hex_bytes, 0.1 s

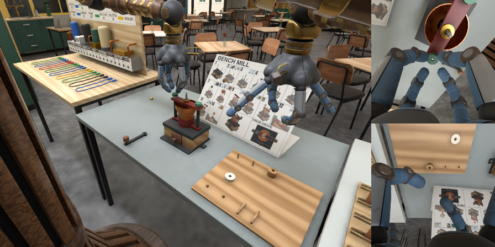R 272 294 524, 0 100 0, -6 0 100, 46, tips 0 -33 163, 146 0 158, 0 33 163, -146 0 158. L -46 327 836, 0 100 0, 50 0 -86, 33, tips 0 26 179, 26 0 179, 0 -26 179, -27 0 178. Base. Camera 1343, 0 52 85, 100 0 0

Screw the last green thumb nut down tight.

800800800800800800C378008008008008008008008008008008008007FF7F98438017FE7F0D96800800800800800800800800800800800800800800800
